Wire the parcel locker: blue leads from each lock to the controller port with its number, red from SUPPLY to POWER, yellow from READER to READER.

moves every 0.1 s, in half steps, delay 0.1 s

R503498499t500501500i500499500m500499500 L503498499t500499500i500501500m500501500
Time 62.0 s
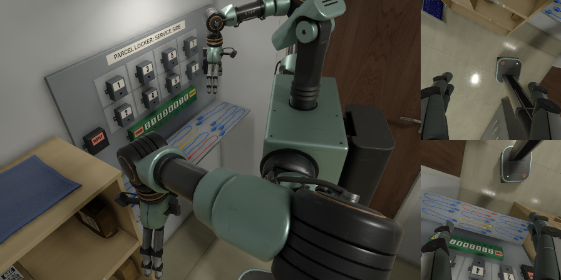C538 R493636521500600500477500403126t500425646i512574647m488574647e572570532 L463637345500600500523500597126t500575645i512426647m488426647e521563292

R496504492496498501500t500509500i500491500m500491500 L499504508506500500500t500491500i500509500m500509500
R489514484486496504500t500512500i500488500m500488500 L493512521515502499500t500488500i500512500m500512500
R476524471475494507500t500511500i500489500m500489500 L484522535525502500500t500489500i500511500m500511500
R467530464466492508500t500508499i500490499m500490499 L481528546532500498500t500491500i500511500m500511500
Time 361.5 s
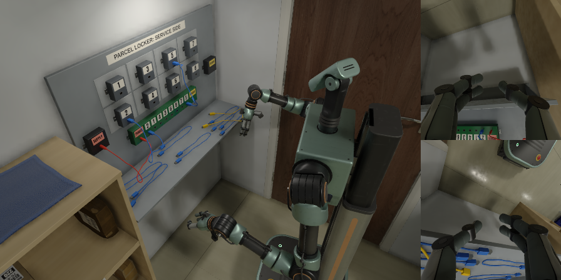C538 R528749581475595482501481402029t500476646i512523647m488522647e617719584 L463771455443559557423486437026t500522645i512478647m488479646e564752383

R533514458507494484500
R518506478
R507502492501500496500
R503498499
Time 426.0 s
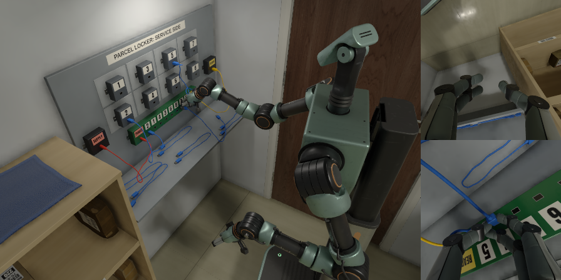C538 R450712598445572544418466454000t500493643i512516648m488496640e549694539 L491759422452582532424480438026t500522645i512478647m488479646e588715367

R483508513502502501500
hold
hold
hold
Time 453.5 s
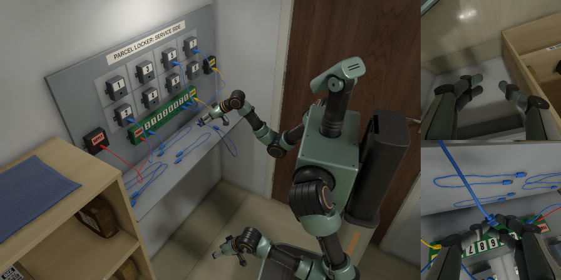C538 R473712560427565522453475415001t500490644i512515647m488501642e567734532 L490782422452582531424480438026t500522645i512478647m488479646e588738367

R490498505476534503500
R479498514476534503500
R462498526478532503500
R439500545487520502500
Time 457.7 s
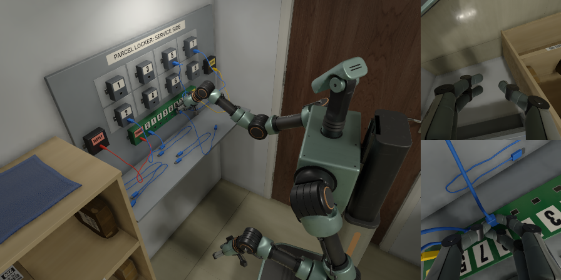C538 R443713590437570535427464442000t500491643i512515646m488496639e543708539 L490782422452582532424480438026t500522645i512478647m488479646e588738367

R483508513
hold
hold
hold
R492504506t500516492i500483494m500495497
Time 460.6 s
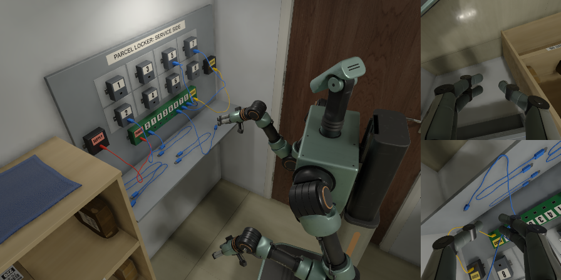C538 R502717563438559552422459453027t500477645i512521647m488521647e583744520 L490782422453582532424480438026t500522645i512478647m488479646e588738367

R541578555510530489500
R521576566503532484500
R500566570497532484500
R481550572494534487500
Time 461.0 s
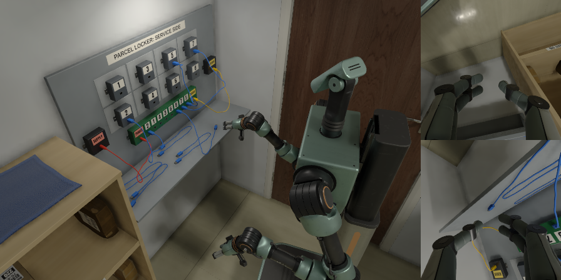C538 R509733575457560567410469470027t500477645i512521647m488521647e595747517 L490782422452582532424480438026t500522645i512478647m488479646e588738367

R466538571490536491500
R453526567491536495500
R444516562490536497500
R445508547492530499500
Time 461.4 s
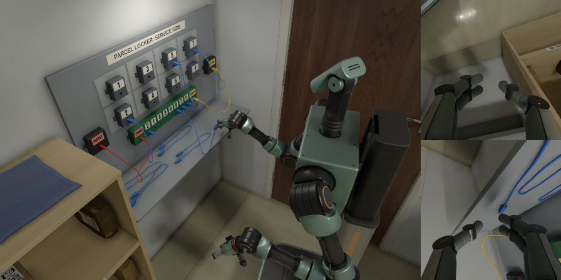C538 R502741590478566571404473495027t500477645i512521647m488521647e582743524 L490782422452582531424480438026t500522645i512478647m488479646e588738367

R448500538496526501500
R459502529497518501500
R470502522497512501500
R484504516499506502500
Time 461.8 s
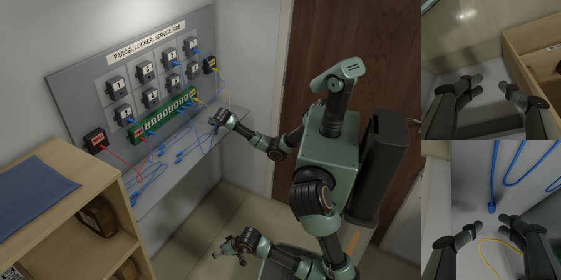C538 R492743598490569572404474512027t500477645i512521647m488521647e566735528 L490782422452582532424480438026t500522645i512478647m488479646e588738367

R492504512499504502500
hold
hold
hold
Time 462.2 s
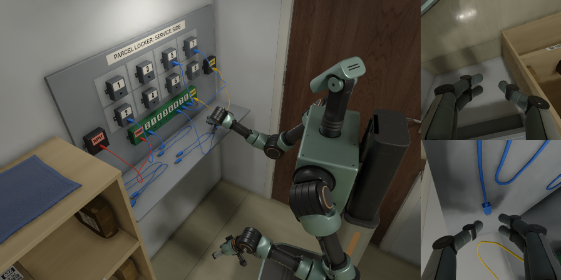C538 R490744600492570571405473515027t500477645i512521647m488521647e563732530 L490782422452582532424480438026t500522645i512478647m488479646e588738367

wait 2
R499516502500510500500
R498534506500520500500i500499500m500499500
R496536505500516500500t500504499i500496499m500496499
R499526502t500503500i500496500m500496500
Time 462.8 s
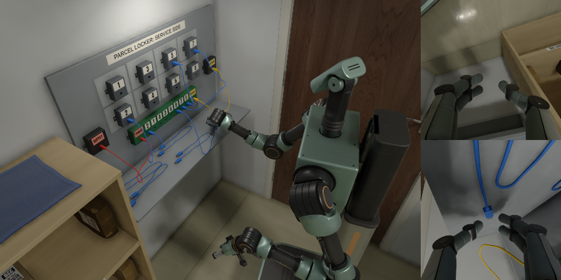C538 R490747600497570572406473522027t500477645i512521647m488521647e561732529 L490782422452582531424480438026t500522645i512478647m488479646e588738367

R503516499t500507498i500495498m500495498
R503510499t500518493i500486495m500486495
Rt500528485i500477490m500477490
Rt500524488m500480492
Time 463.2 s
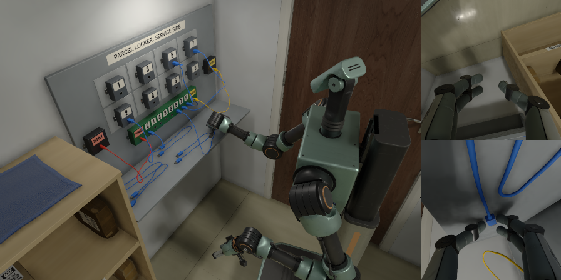C538 R490751601499569572407473524012t500486643i512515645m488515645e561732528 L490782422452582532424480438026t500522645i512478647m488479646e588738367

R501504498t500515493i500483494m500491497
Rt500517491i500477490m500495498
Rt500522487i500472487m500492496
R500498500m500491495
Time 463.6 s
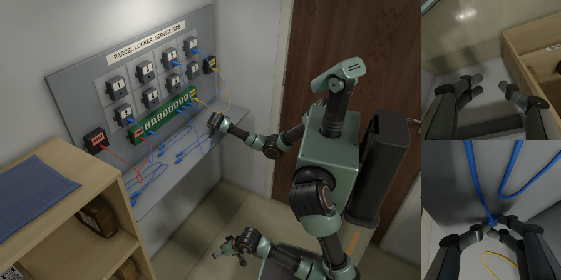C538 R490751601498569572407473524000t500491641i512516645m488500640e561732528 L490782422452582532424480438026t500522645i512478647m488479646e588738367

R501488498t500524486i500470486m500490495
R503474499i500469485
R508462496t500518491i500471487m500495498
R508466494t500512494i500475489m500499500
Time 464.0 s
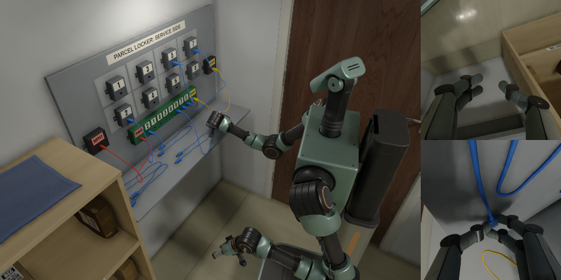C538 R489749601498570572407473524000t500493641i512516646m488498639e560731529 L490782422453582531424480438026t500522645i512478647m488479646e588738367

Rt500507498i500479492m500503502
R503494499t500506498i500482493m500504502
hold
Rt500510496i500482493m500500501
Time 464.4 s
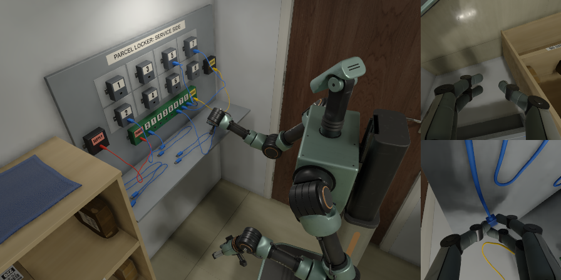C538 R490745600498570572407473524000t500490643i512515646m488500641e560731529 L490782422452582532424480438026t500522645i512478647m488479646e588738367

hold
R513494492502496501500
R536488480504490499500
R564482470507480498500
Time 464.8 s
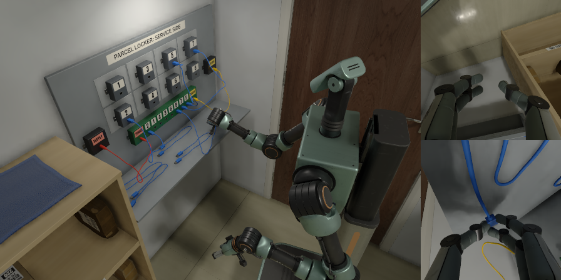C538 R491745600498569572406473523001t500490644i512515646m488501642e561732529 L490782422452582532424480438026t500522645i512478647m488479646e588738367

R590480464505472497500
R598474469500468494500t500513494i500480492m500497499
R593464480491468489500t500517492i500477490m500495497
R578456494485468482500t500520489i500474488m500492496
